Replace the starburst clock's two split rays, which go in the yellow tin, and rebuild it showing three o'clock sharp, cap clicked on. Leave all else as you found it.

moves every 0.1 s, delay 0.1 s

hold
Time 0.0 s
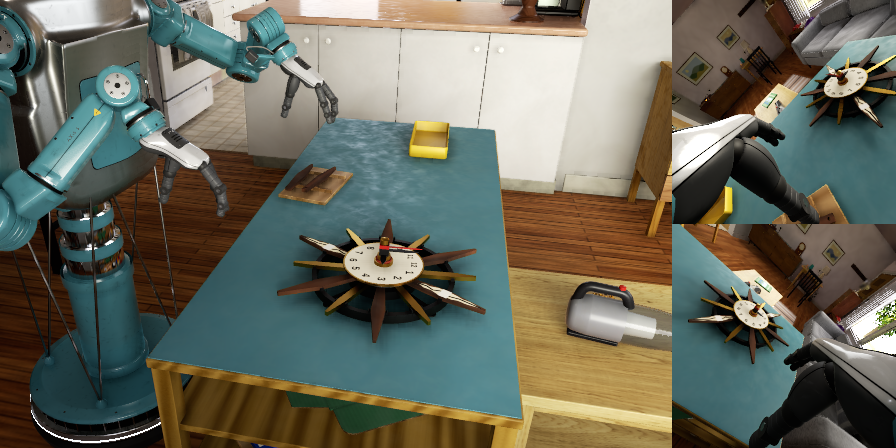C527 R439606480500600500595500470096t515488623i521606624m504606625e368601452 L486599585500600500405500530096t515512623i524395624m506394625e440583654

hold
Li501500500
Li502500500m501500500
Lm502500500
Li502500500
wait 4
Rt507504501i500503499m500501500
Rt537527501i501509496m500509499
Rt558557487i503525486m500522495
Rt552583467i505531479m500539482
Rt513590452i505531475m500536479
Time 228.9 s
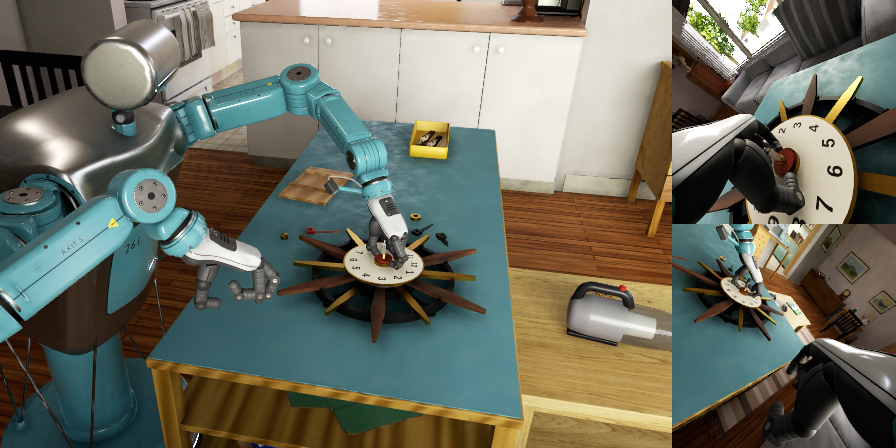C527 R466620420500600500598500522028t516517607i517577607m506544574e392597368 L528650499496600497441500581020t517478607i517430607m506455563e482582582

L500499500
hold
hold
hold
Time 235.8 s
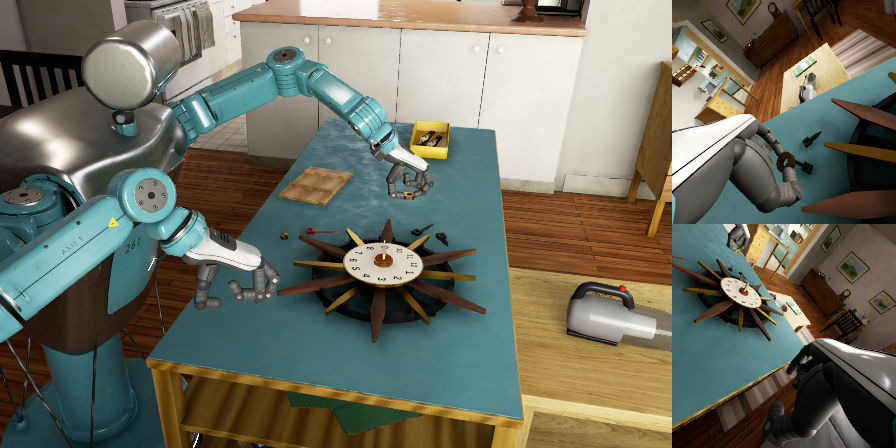C527 R466620420500600500598500522028t516517607i517577607m506544574e393597368 L543635544500600500405500470010t518472607i518436608m506456564e474576597

L482488451500481500500
L482491450500480500500e512489447
L481494449500480500500e509491442
L482496450500481500500e506496442
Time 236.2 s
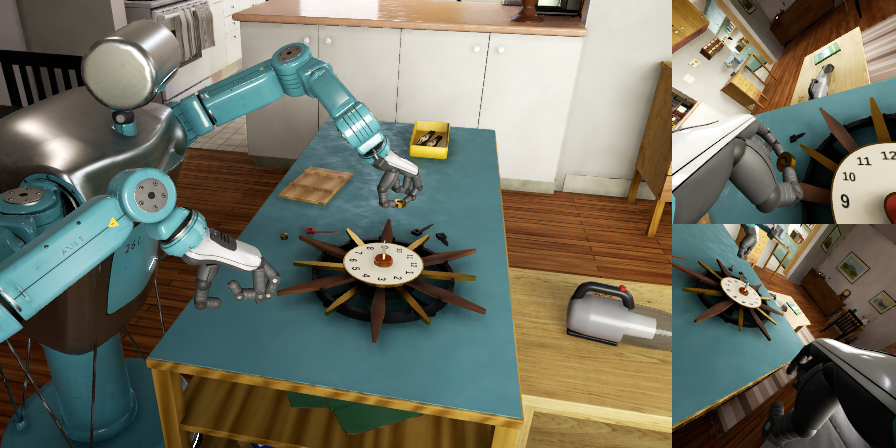C527 R466620420500600500598500522028t516517607i517577607m506544574e393597368 L535630523500600500417500444011t518472607i518436608m506456563e480570576

L483500453500482501500e503501443
L485504459500484500500e501506450
L487507466500487500500
L491511477500491500500
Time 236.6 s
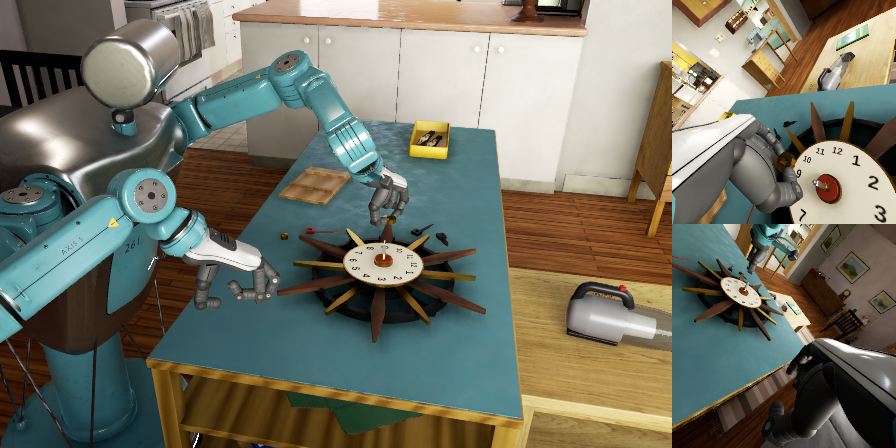C527 R466620420500600500598500522028t516517607i517577607m506544574e392597368 L528630504500600500434500425011t518472607i518436608m506456563e481570553

L496513489
L499510497500499500500
L500505500
hold
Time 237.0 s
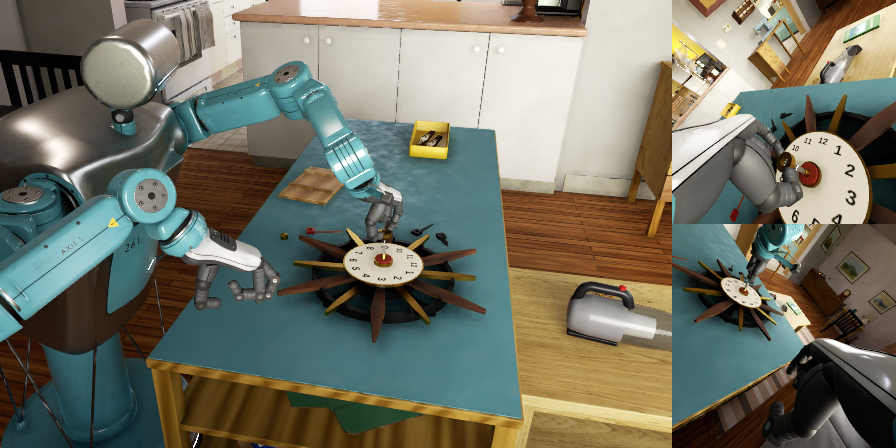C527 R466620420500600500598500522028t516517607i517577607m506544574e392597368 L526635500500600500439500421011t518472607i518436608m506456563e481574545

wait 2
L501501500
L501502500499499499500
L501503500
L500504500
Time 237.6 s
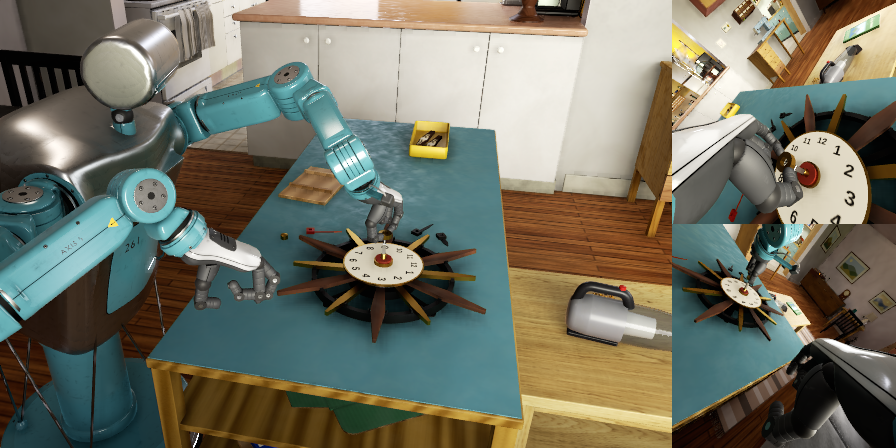C527 R466620420500600500598500522028t516517607i517577607m506544574e392597368 L526635500500600500439500421011t518472607i518436608m506456563e481574545

L500505500
L500506500
L500505500
L500505500
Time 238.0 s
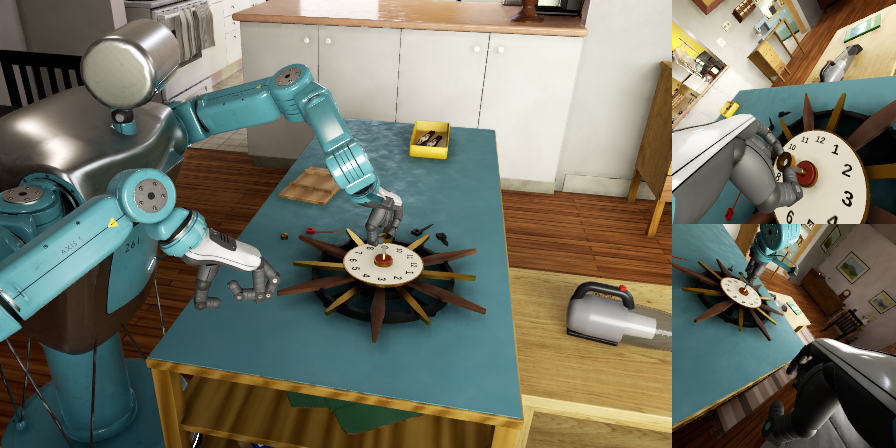C527 R466620420500600500598500522028t516517607i517577607m506544574e392597368 L526637500500600500439500421011t518472607i518436608m506456563e482575545

L500505500t499496498m500499499
L500506500
L500506500
L500505500
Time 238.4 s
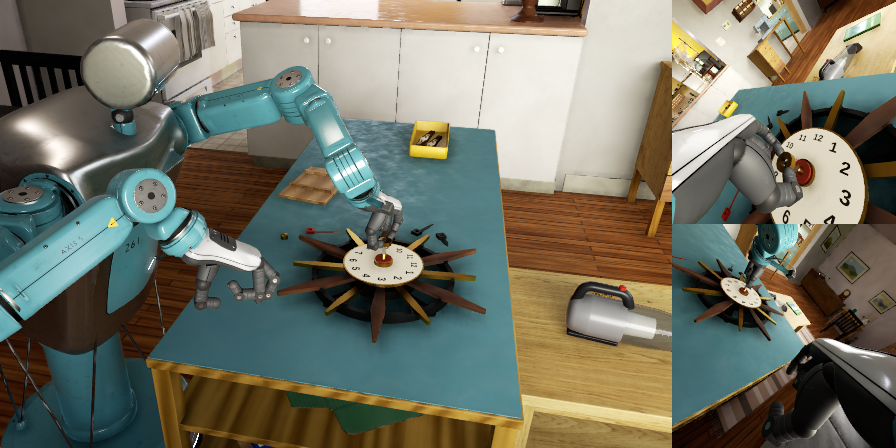C527 R466620420500600500598500522028t516517607i517577607m506544574e392597368 L526640500500600500439500421011t518472607i518436608m506455563e482576545

L500504500
L500505499
L500505499
L500505500
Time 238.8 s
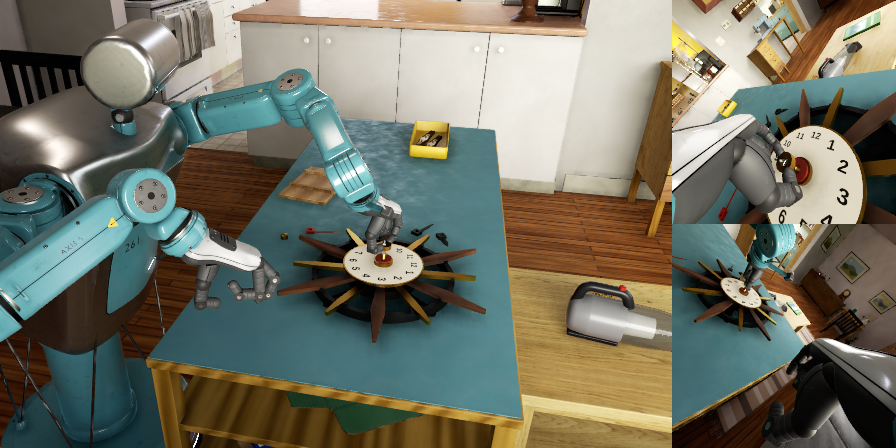C527 R466620420500600500598500522028t516517607i517577607m506544574e392597368 L526642500500600500439500421011t517472607i518436608m506455562e482578545

L500505500
L500506500
L500506500
L500505500
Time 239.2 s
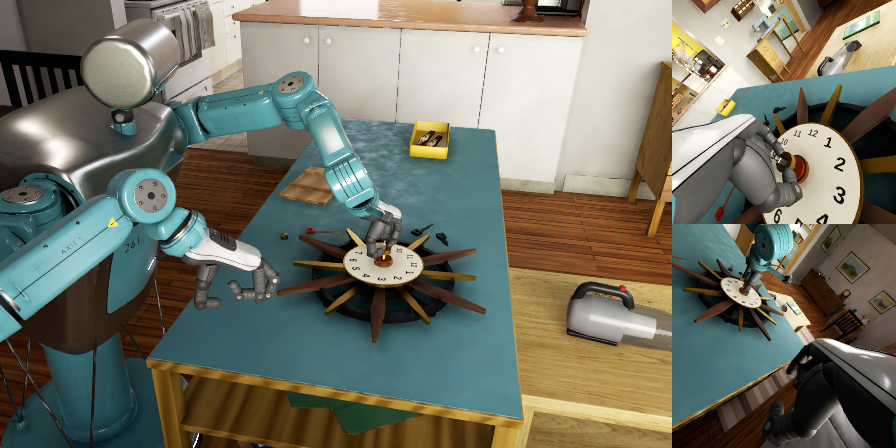C527 R466620420500600500598500522028t516517607i517577607m506544574e392597368 L526644500500600500439500421011t517472607i518436608m506455562e483579545

L500505500
L500505501e500499498
L500500500e500500500
hold
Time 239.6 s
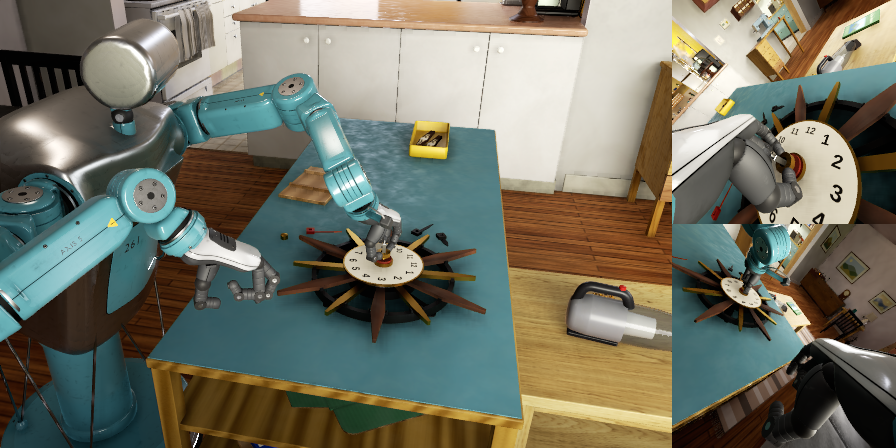C527 R466620420500600500598500522028t516517607i517577607m506544574e392597368 L526646500501600499439500421011t517472607i518436608m506455562e483579545

hold
hold
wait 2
L500500501500501500500
L500501501500508501500
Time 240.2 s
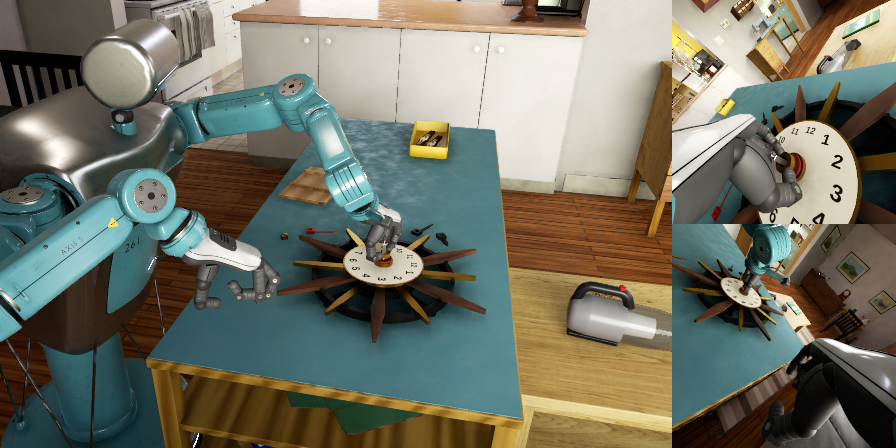C527 R466620420500600500598500522028t516517607i517577607m506544574e392597368 L526646500500600500439500421011t517472607i518436608m506455562e483580545

L500502501500518501500
L501502501500534500500
L502502501500549500500e501489542
L502502500500557501500
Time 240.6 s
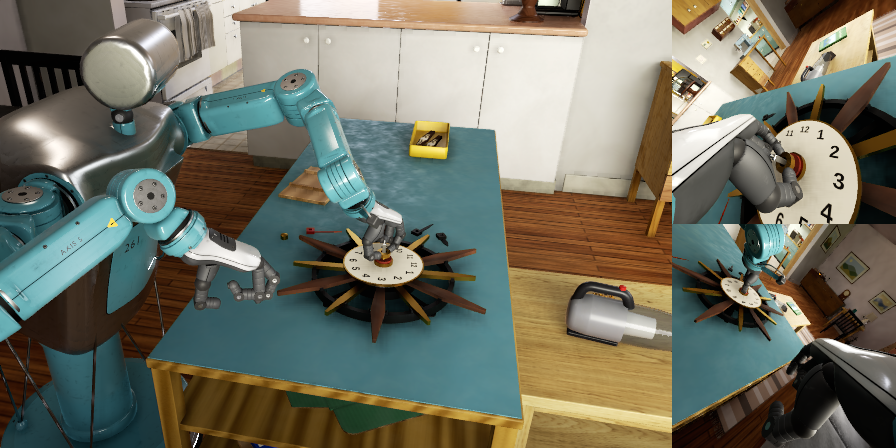C527 R466620420500600500598500522028t516517607i517577607m506544574e392597368 L526646500500600500420500440011t518472607i518436608m506455562e483578552

L501502500500559501500
L501502500500559501500e496504549
L501502500500557500500
L500502500500551500500e495506530
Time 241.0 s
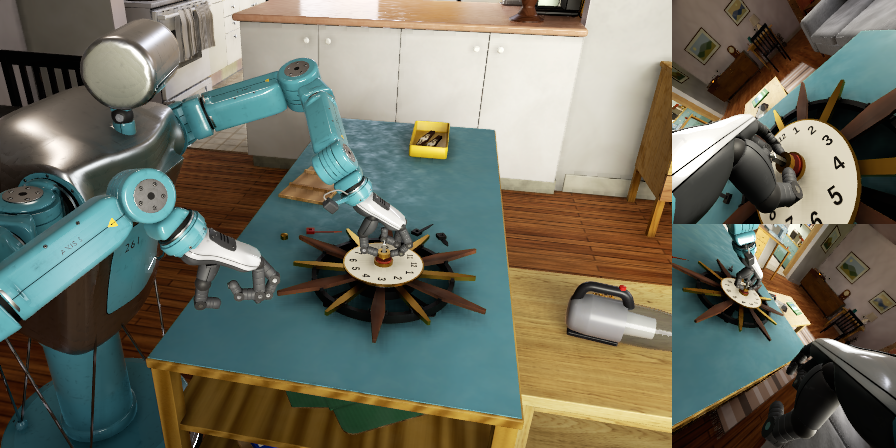C527 R466620420500600500598500522028t516517607i517577607m506544574e392597368 L527646500499600501402499518011t518472607i518436607m506455562e483577572

L500502500499544500500
L500502499499540501500
L500502499500538501500
L500501499500538500500e505535505
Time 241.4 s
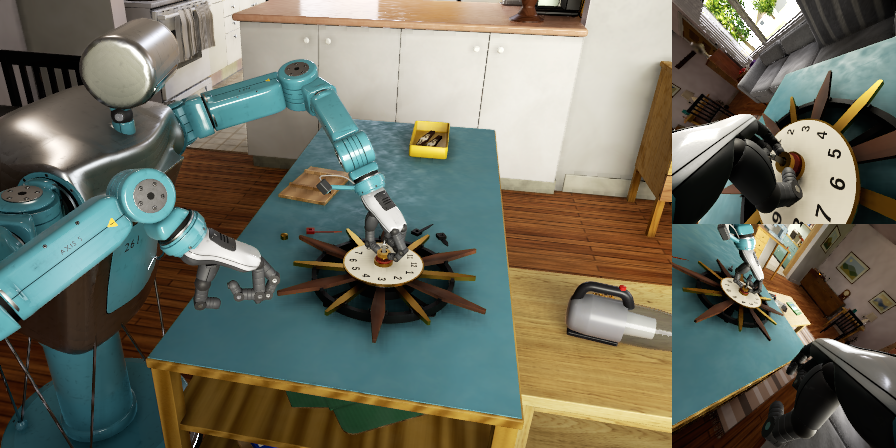C527 R466620420500600500598500522028t516517607i517577607m506544574e392596368 L527646499500600500434500575011t517471606i518436607m506455562e482581582

L500501499500539500500e507545498
L501501498500543500500e508549484
L500502499500548501500
L500502499499544501500t499498499i500503499
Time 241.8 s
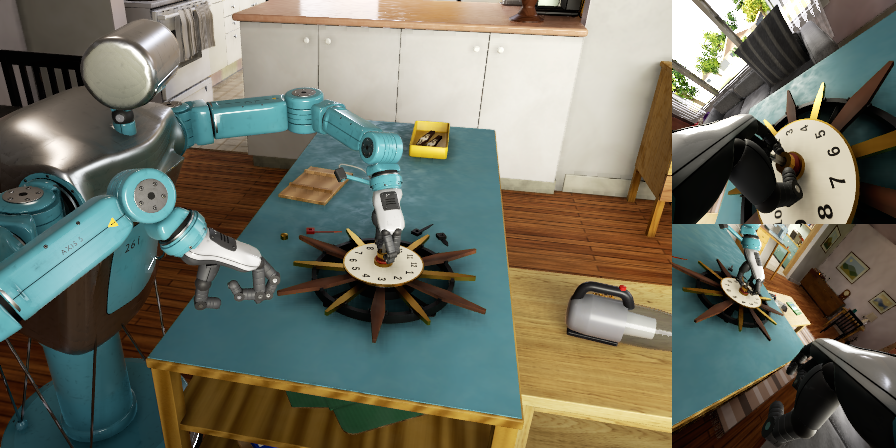C527 R466620420500600500598500522028t516517607i517577607m506544574e392597368 L527646499501600501486499599011t518472607i518436607m506455562e484598580

L500502499500533501500t499500500i500499500
L500501499500520500500t500501500
L499501499500511500500t500502500i500498500
L499501499500500500500t500503500i500498500
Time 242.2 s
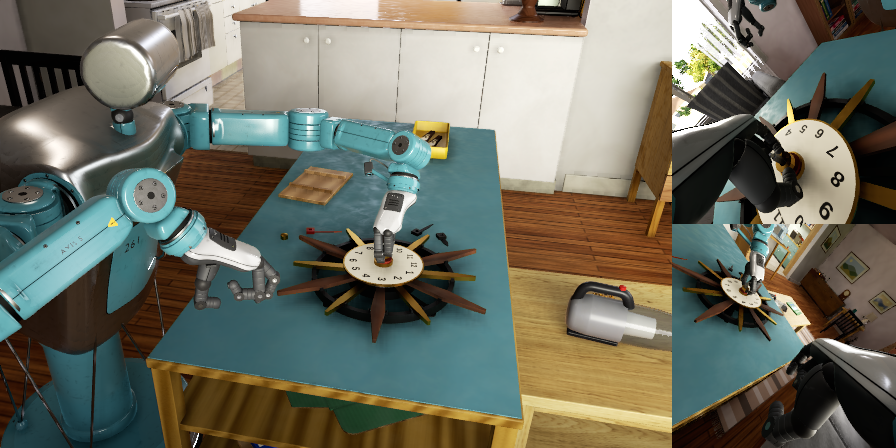C527 R466620420500600500598500522028t516517607i517577607m506544574e392597368 L527646499500600500534500594012t518472607i518435608m506455562e486602568

L500499500501489500500t499505501i499496500
L501499501501473500500t498506501i499495500m500501505
L501499501500458500500t499504500m500502507
L500500501499452500500t500501499m500501508
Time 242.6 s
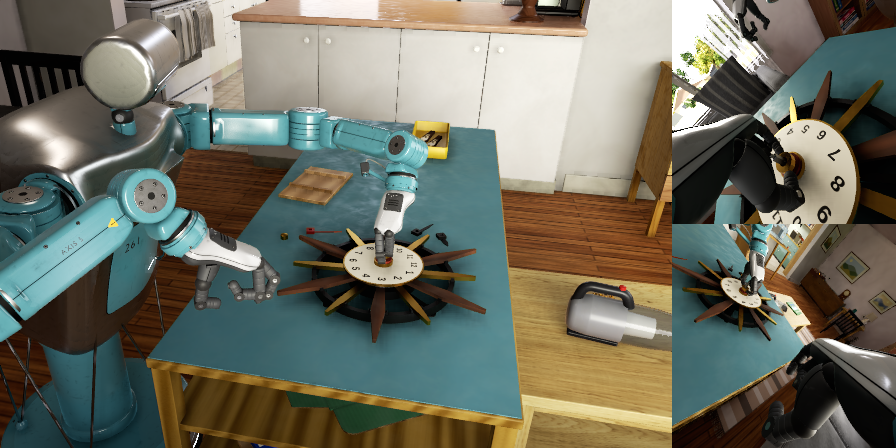C527 R466620420500600500598500522028t516517607i517577607m506544574e392597368 L527646499501600501519499598019t517477607i517431608m506455563e486602572

L499499501499453500500i500499500m500501507
L499499501499454500500m500500505e495480517
L499500501499455500500e498485506
L500500501499455500500
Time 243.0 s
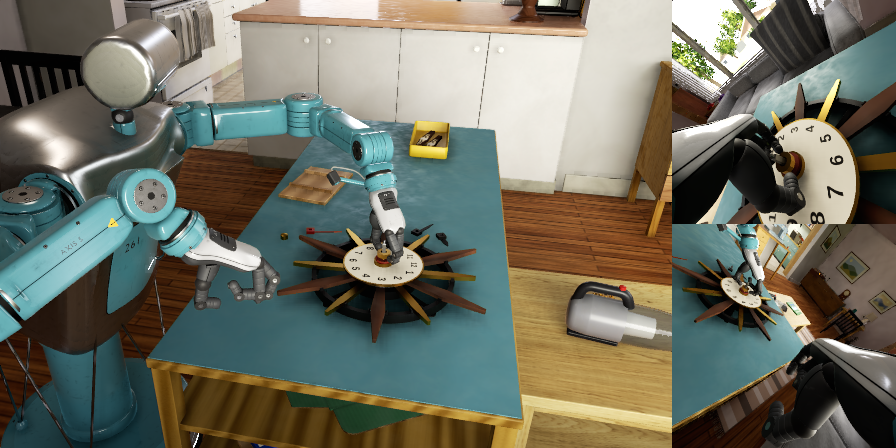C527 R466620420500600500598500522028t516517607i517577607m506544574e392597368 L527646499500600501453499588020t517478607i517429608m506457573e483597584

L500500500500451500500m500500501
L500500500500448500500
L500499500500446499500
L499499501500446499500e508495459
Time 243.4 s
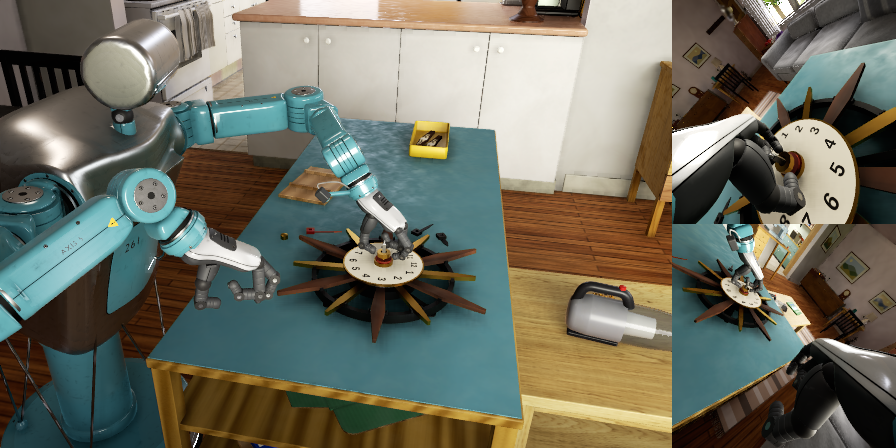C527 R466620420500600500598500522028t516517607i517577607m506544574e392597368 L527646500499600501407499538020t517478606i517429608m506457574e484594580

L499499500500446500500
L499500500500446500500
L498501500500446500500e501501447
L498501499501447500500t500498500i500502500e496492447
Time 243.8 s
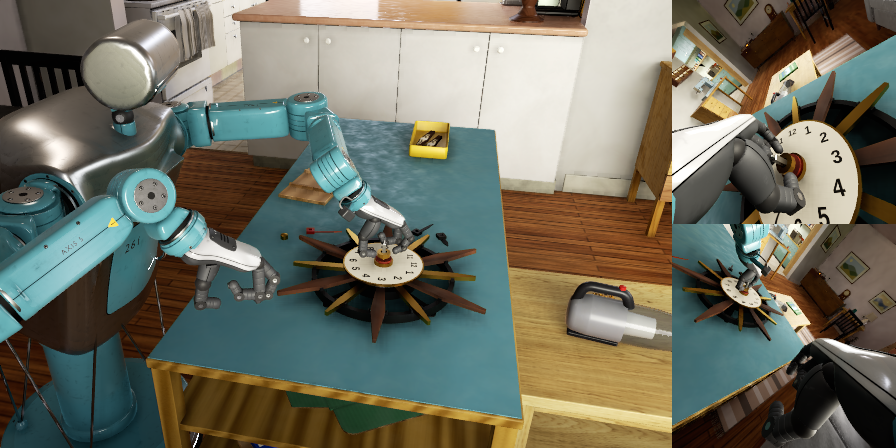C527 R466620420500600500598500522028t516517607i517577607m506544574e392597368 L527646500500600499408500462020t517478606i517429608m506457574e487594562

L498499499501458500500t500495500i500505500e493485457
L499499499500471500500
L500499500500484500500t500496500i500505500e496495484
L500501500500492501500i500505500
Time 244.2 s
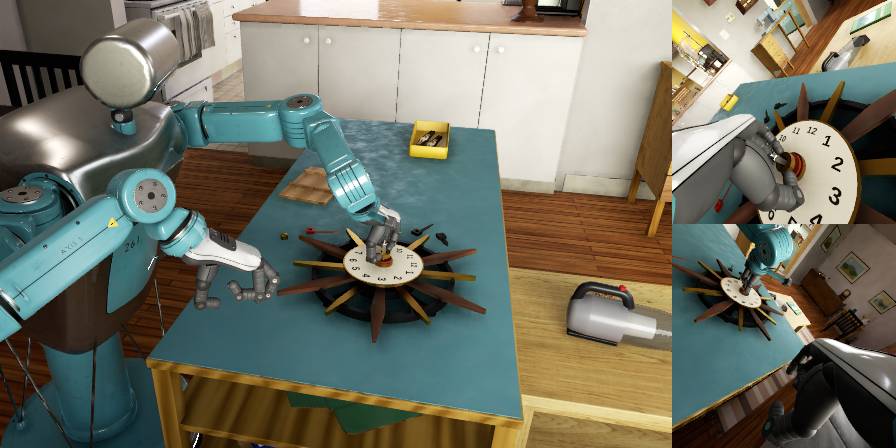C527 R466620420500600500598500522028t516517607i517577607m506544574e392596368 L526646500500600500447500415015t517475607i517432608m506457574e485590545

L500500500500497500500i500505500
L499500500500499500500t500502499i500501499
Lt500499499i500502499m500500499
Lt500497498i501504497m500500497
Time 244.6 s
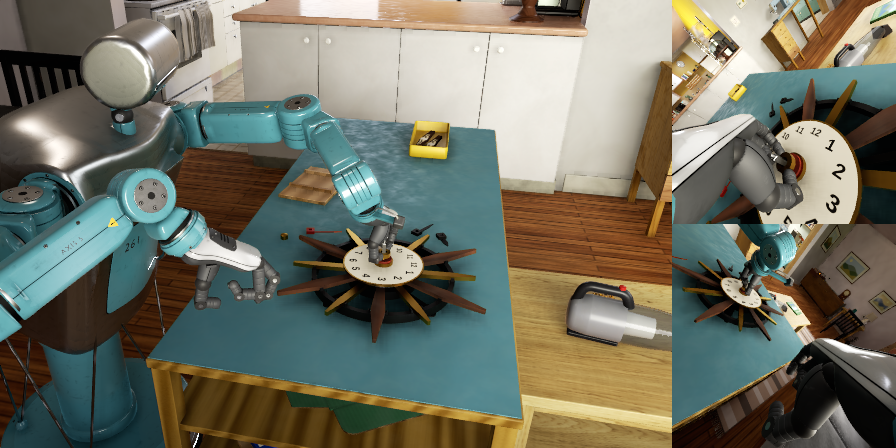C527 R466620420500600500598500522028t516517607i517577607m506544574e392597368 L526646500500600500454500411013t517474606i517435608m506457574e484589543

L500500500t500496499i501505498
L500500500500503500500t500495499i501507498m500500497
L500500500500510500500m500500497e501494508
L501500500500523500500m500500497
L501500501500538500500m500500497
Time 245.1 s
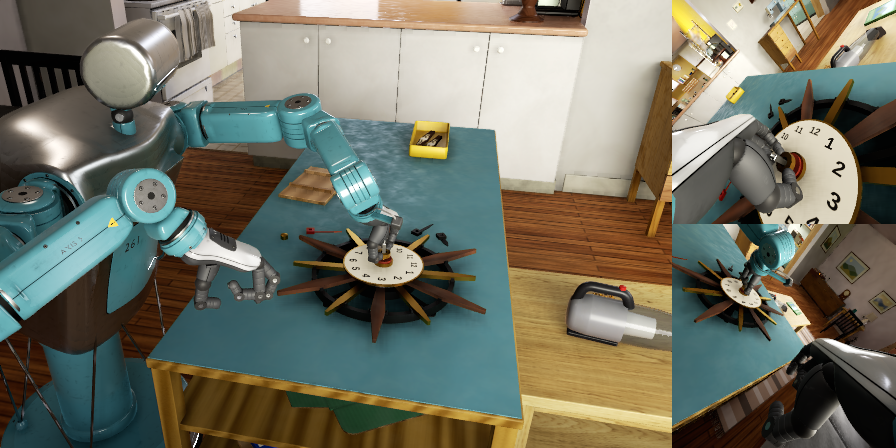C527 R466620420500600500598500522028t516517607i517577607m506544574e392597368 L526646500500600500448500414011t517472606i518436608m506456570e484589544

L502501501500549500500t501496498i501507497m500500497e503489544
L502501500500553500500
L502501500500553500500m500500497
L502501500500553501500e496500547
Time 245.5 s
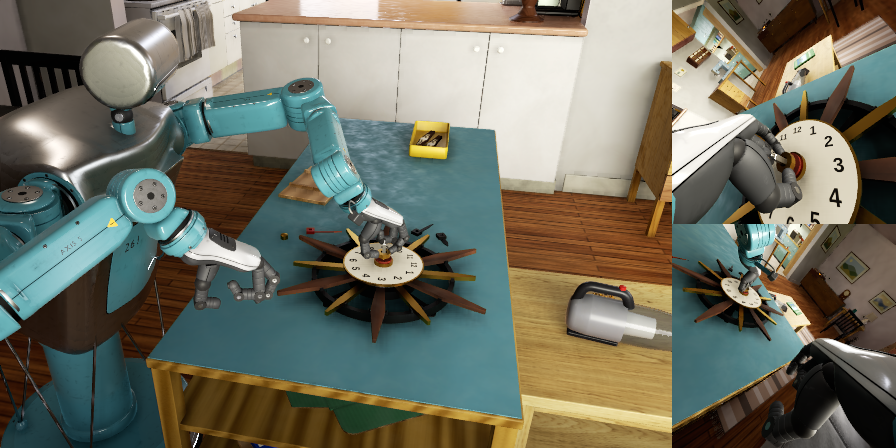C527 R466620420500600500598500522028t516517607i517577607m506544574e392597368 L526646500500600500407500463011t517472607i518436608m506456567e486584561

L501501499500553501500m500500497
L501501499500553501500
L501501499500551500500e494506528
L501501499499547500500m500499499
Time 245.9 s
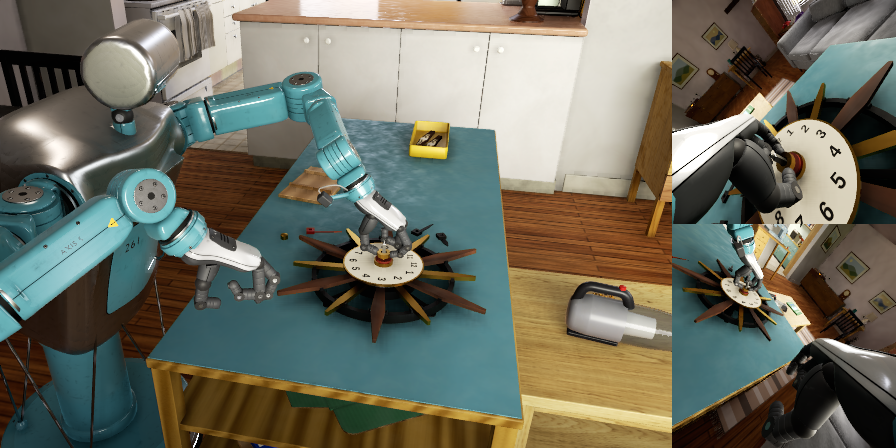C527 R466620420500600500598500522028t516517607i517577607m506544574e392597368 L527646500499600501408499539011t517472607i518436608m506456564e484586579

L500501499500543500500e498508510
L500501499500542500500
L500501498500541500500
L500501498500543500500e506536486
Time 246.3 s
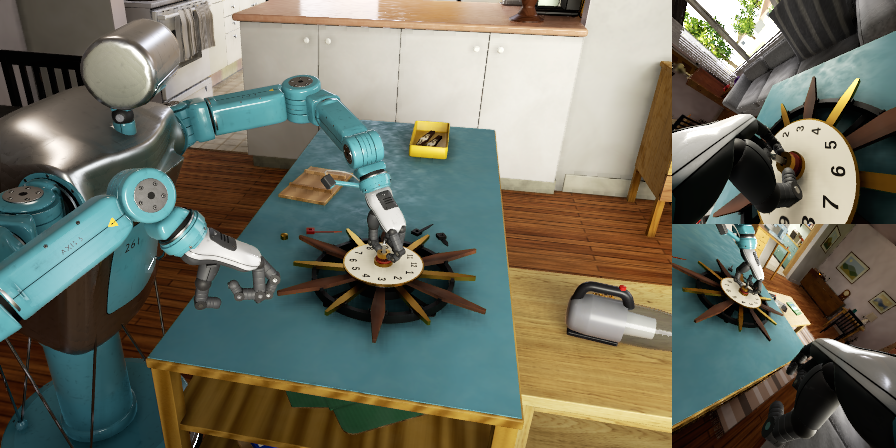C527 R466620420500600500598500522028t516517607i517577607m506544574e392597368 L527646500500600501450499587011t517472607i518436608m506455563e483590584

L500501498500548500500e508537472
L500501498500548500500t500497498i501504498
L499501498500538500500t500499500i500501500
L499501499500526500500t499501500i500499500
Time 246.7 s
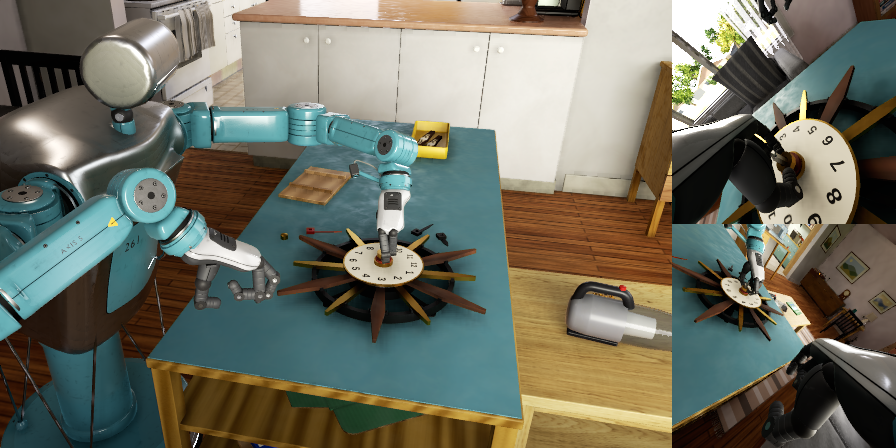C527 R466620420500600500598500522028t516517607i517577607m506544574e392596368 L528646499500600500513500599011t518472607i518436608m506455563e486602574

L499501499501515500500t499502500i500498500
L499501499501505500500t499503500i500498500
L500500500501494500500t499503500i499497500
L500500501501481500500t499506500i499494500m500501503
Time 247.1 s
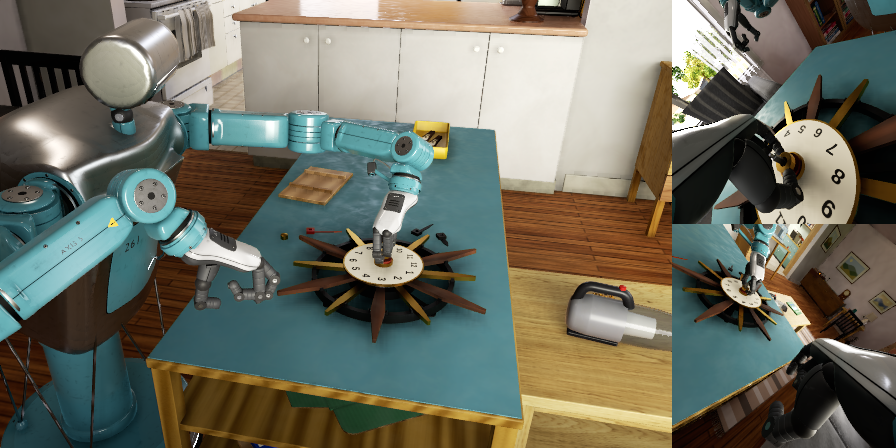C527 R466620420500600500598500522028t516517607i517577607m506544574e392596368 L527646499500600499537501593014t517474607i517434608m506455563e486603566

L501500501501465499500m500501506
L500500501500454499500t500502500e492490542
L500499501499452500500m500500506
L499500501499454500500m500500506
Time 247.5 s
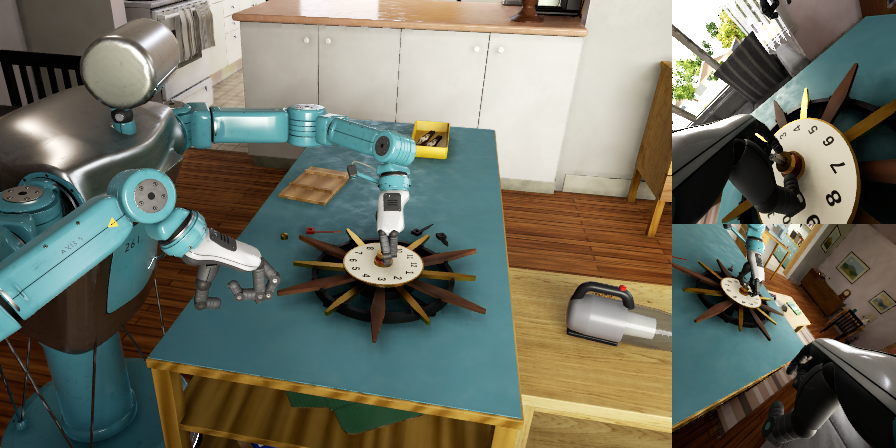C527 R466620420500600500598500522028t516517607i517577607m506544574e392597368 L528646499501600501493499600022t516479607i517428608m506457568e485601579

L499500501499455500500
L499500501499455500500m500500503
L500500501500453500500
L500499500500450500500m500500501
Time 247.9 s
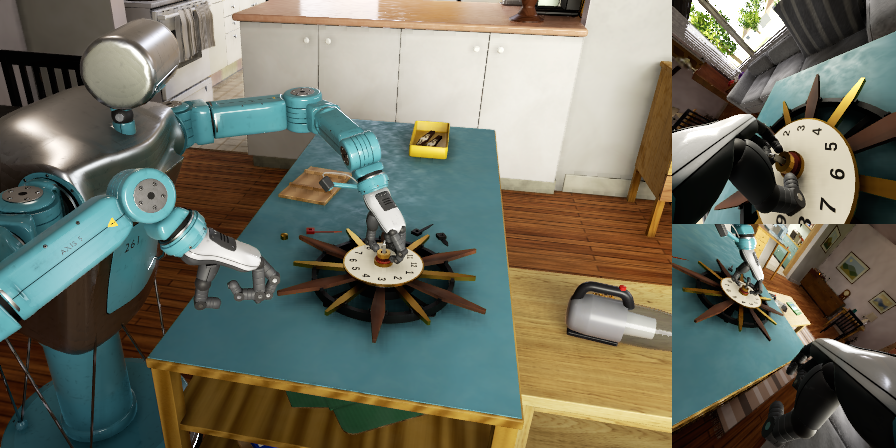C527 R466620420500600500598500522028t516517607i517577607m506544574e392597368 L527646500500600501433499574021t517478607i517428608m506457573e483595585

L500499500499447500500
L499500500499446499500
L499500500500446499500e507497456
L499500500501446500500
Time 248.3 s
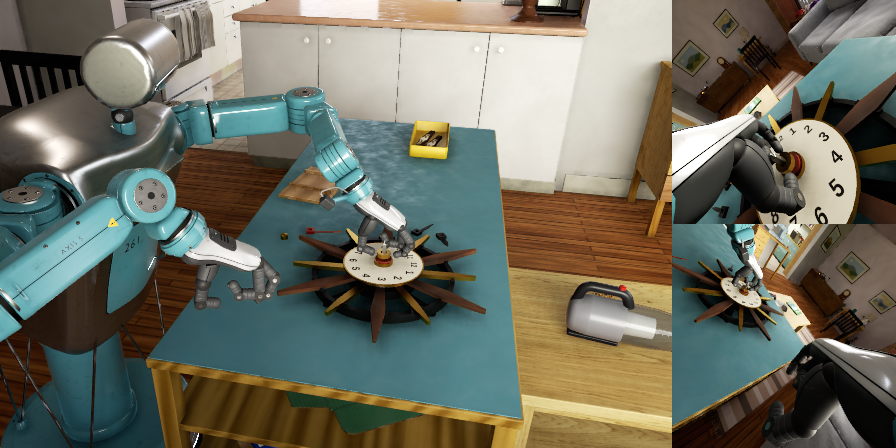C527 R466620420500600500598500522028t516517607i517577607m506544574e392597368 L527646500500600500400500510021t517478607i517428608m506457574e485593574

L499499500501445500500
L498501500501445501500e499499447
L498501499500452501500t501495500i501506500e495487453
L498499499500465500500e494485465
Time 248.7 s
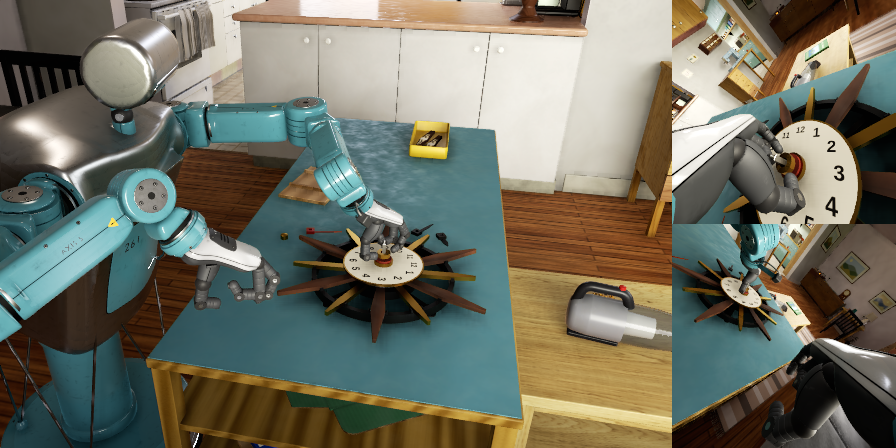C527 R466620420500600500598500522028t516517607i517577607m506544574e392597368 L526646500499600500423499436021t517478607i517428608m506457574e486593554

L499499500500478499500
L500500500501488500500i501506500e497498486
L500500500500494500500t500501500i501506500
L500500500500498500500t499502499i500501499
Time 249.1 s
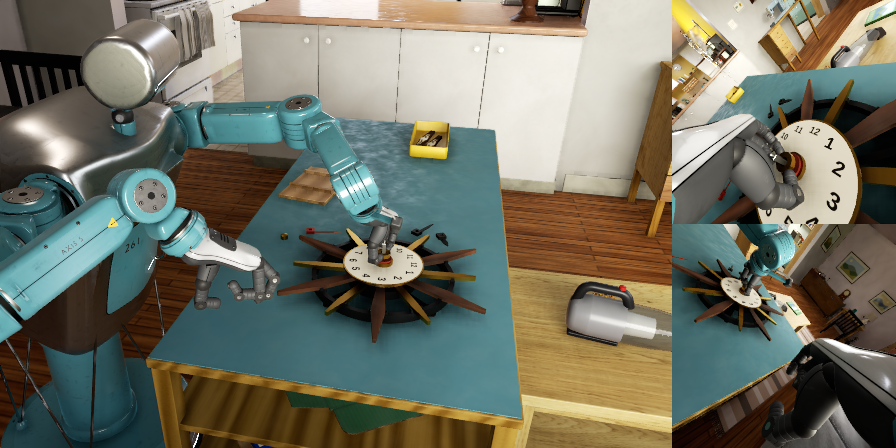C527 R466620420500600500598500522028t516517607i517577607m506544574e392597368 L526646500500600500452500412014t517474607i518434608m506457574e484590543

Lt499499499i500502498m500500499
Lt500496498i500503497m500500497
Lt500498499i500503498
Lt500498500i500504499m500500497
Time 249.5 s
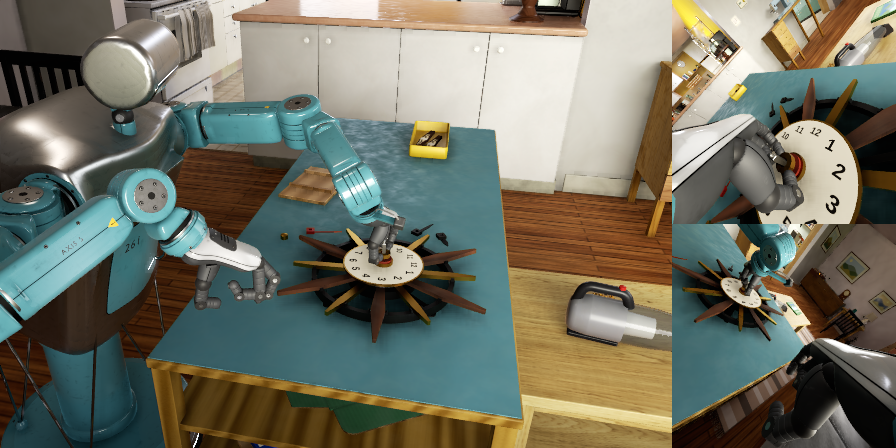C527 R466620420500600500598500522028t516517607i517577607m506544574e392597368 L526646500500600500454500411013t517474606i518435608m506457573e484589543

Lt500499500m500500497
L500499500500503500500i501504499m500500497
L500500500500510500500m500500497
L501500500500523500500e502490520
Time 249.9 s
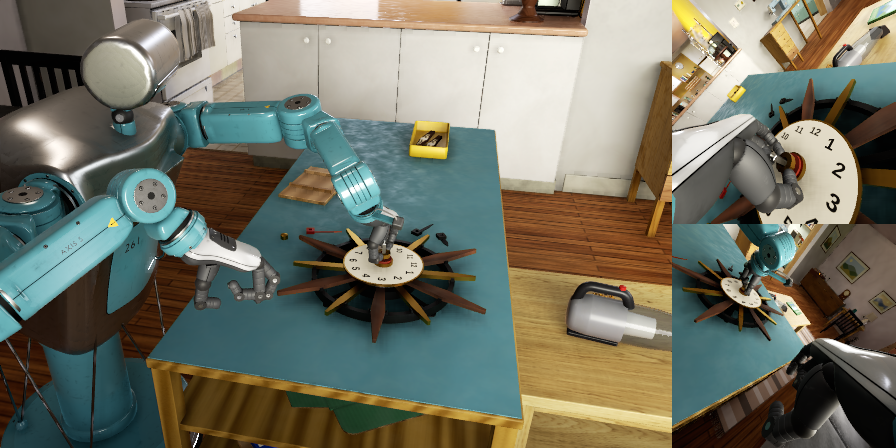C527 R466620420500600500598500522028t516517607i517577607m506544574e392597368 L526646500500600500451500413012t517473607i518435608m506456569e484589543

L501500500500538500500
L501500500500549500500m500500499
L501500500500553501500i501505498m500499498e501492548
L501500500500553501500t500498499
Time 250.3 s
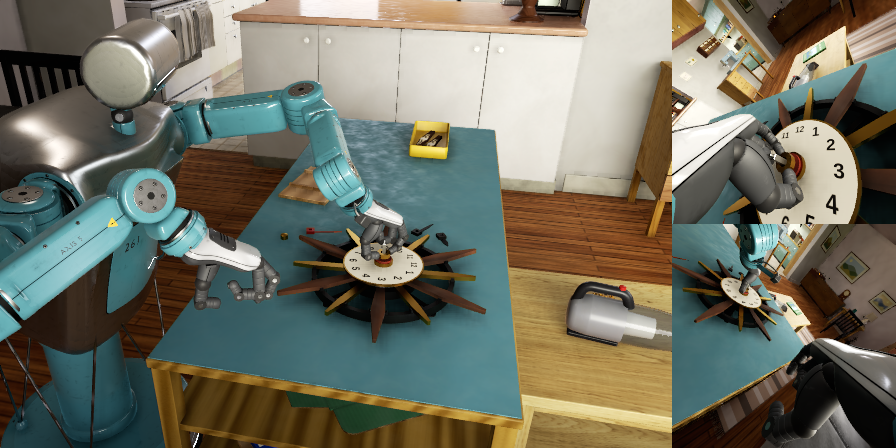C527 R466620420500600500598500522028t516517607i517577607m506544574e392597368 L526646500500600500411500454012t517473607i518435608m506456567e486586556

L501500500500553501500t500497499i501506498m500499498e496500547
L501501499500553500500t500497498i501506497m500499497
L501501499500553500500t500496498i501507497e493506538
L501501499499551501500
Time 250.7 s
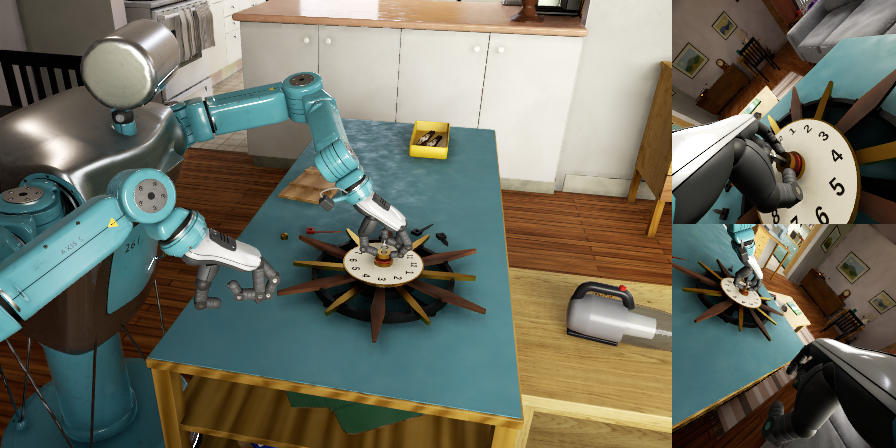C527 R466620420500600500598500522028t516517607i517577607m506544574e392597368 L527646500500600501405500530012t517473606i518436608m506455564e484585575

L500500499499547501500e495504519
L500500499500543500500
L500500499500542499500
L500500498500542500500
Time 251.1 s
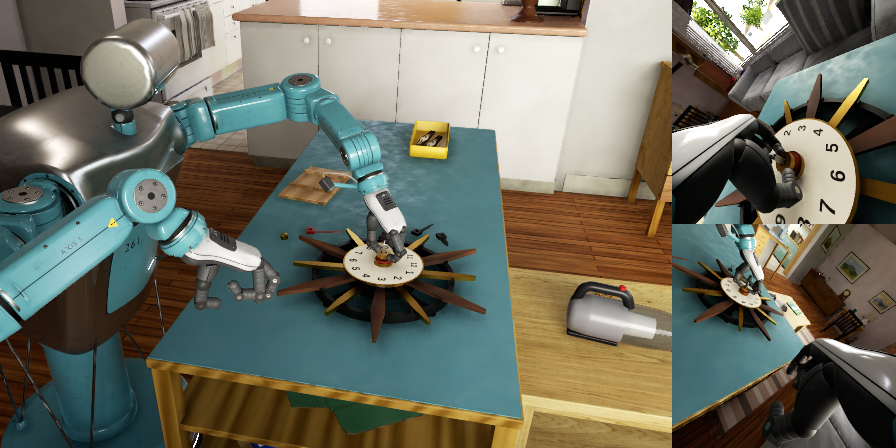C527 R466620420500600500598500522028t516517607i517577607m506544574e392597368 L527646500500600501443499582012t517472606i518436608m506455563e483588584

L500500498500543500500e506536487
L500500498500548500500
L500500499500548500500t500498498i500504498
L499500498500538500500t500499500i500501500
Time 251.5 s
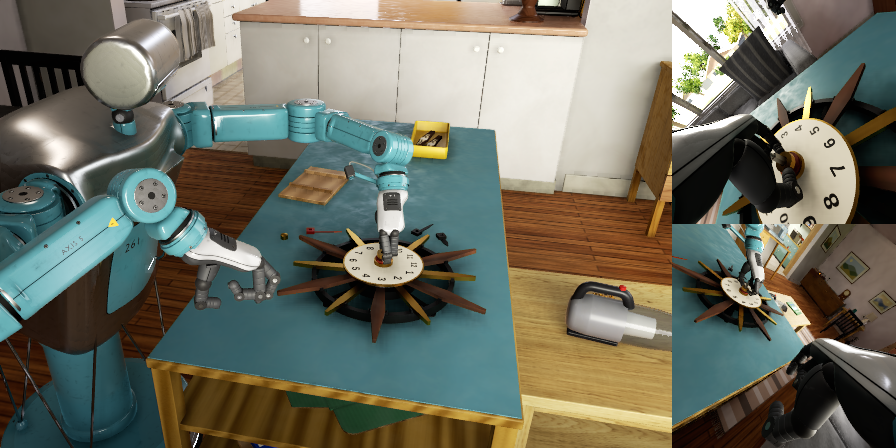C527 R466620420500600500598500522028t516517607i517577607m506544574e392597368 L528646499500600500505500600012t517472606i518436608m506455563e485600578

L499500499500525500500t500501500i500499500
L499500499500515500500t499502500i500499500
L499501499501506500500t499503500i500498500
L500501500501494500500t499503500i500498500
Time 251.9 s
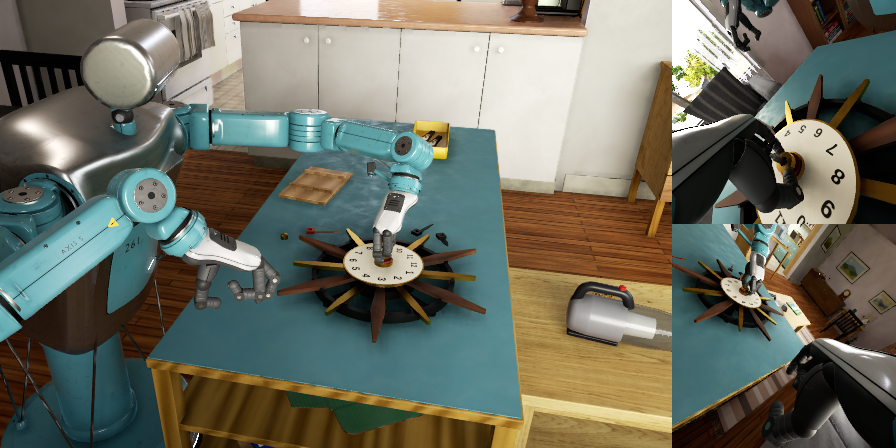C527 R466620420500600500598500522028t516517607i517577607m506544574e392597368 L527646499500600499537501593014t517474607i518434608m506455563e487602567

L500500501501481499500t499505501i499494500m500501503
L501500502501465499500t499505500m500501506
L501500502500454500500t500502499m500502508
L500500501499452500500t500499499i500499499m500501507
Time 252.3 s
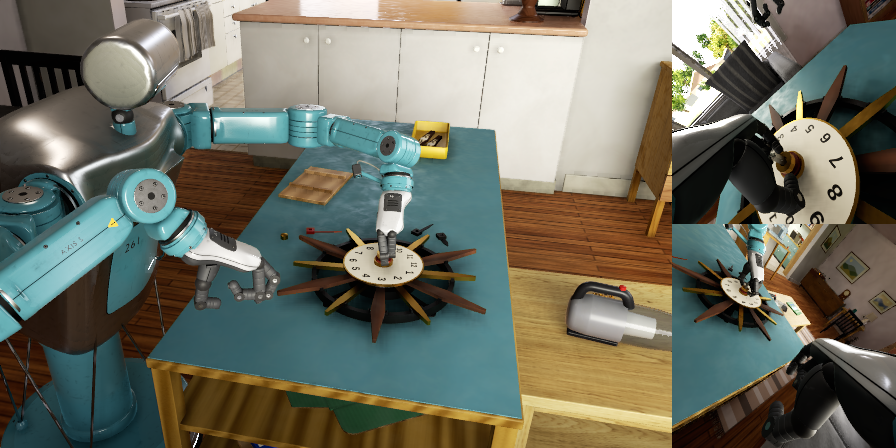C527 R466620420500600500598500522028t516517607i517577607m506544574e392597368 L528646499501600501502499600022t516479607i517429608m506456567e486602575

L499499500499454500500m500500505e494481521
L499499500499455500500
L499499501499456500500m500500502e499489503
L499500501500455500500
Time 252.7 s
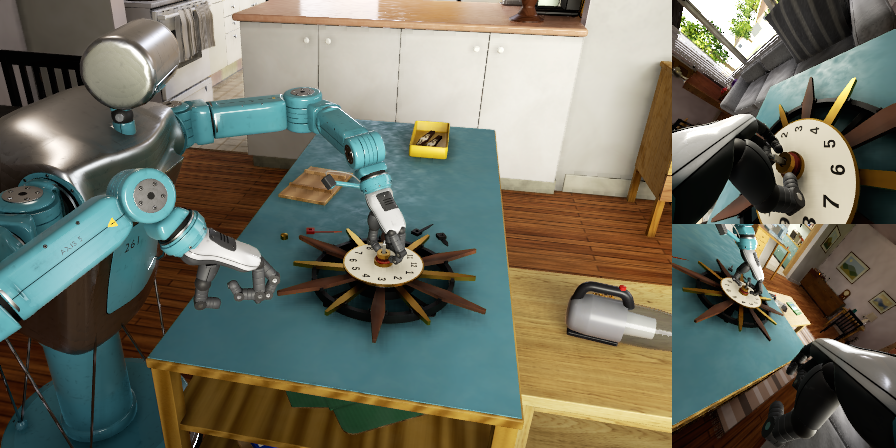C527 R466620420500600500598500522028t516517607i517577607m506544574e392597368 L527646499500600501440500580020t516478606i517428607m506456573e483595584

L500500501500451500500
L500499500500447499500
L500499500500446499500e508495463
L499500500500446500500
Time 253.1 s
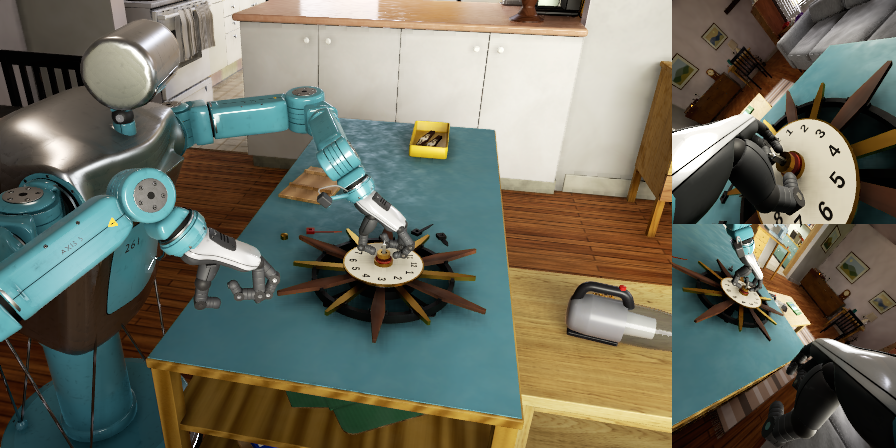C527 R466620420500600500598500522028t516517607i517577607m506544574e392597368 L527646500500600500402500521020t516478606i517428607m506457574e485594578

L499500500500446500500e505498453
L499500500500446500500
L498500500501446500500e499499448
L497501500501451501500t501496500i501504500e495491451
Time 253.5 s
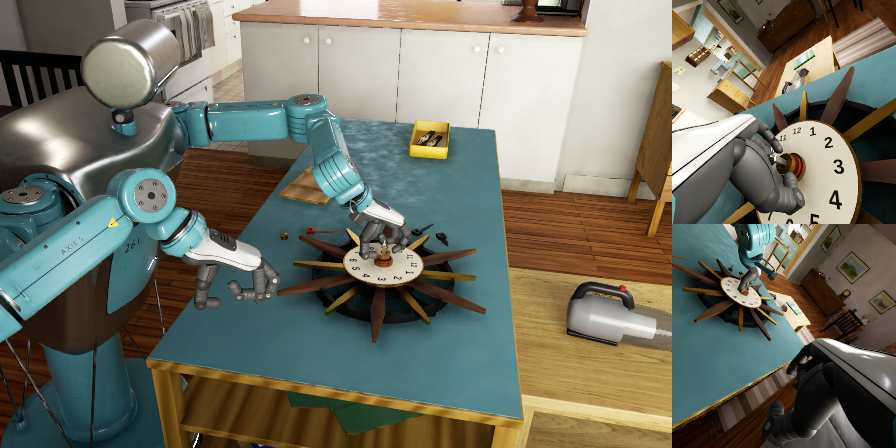C527 R466620420500600500598500522028t516517607i517577607m506544574e392597368 L527646500500600499416499446020t516478606i517428607m506457574e487593560

L498500499501463500500t501495500e493487462
L499499499500476499500i500505500
L500500500500487500500i500505500
L500500500500494500500i500505500
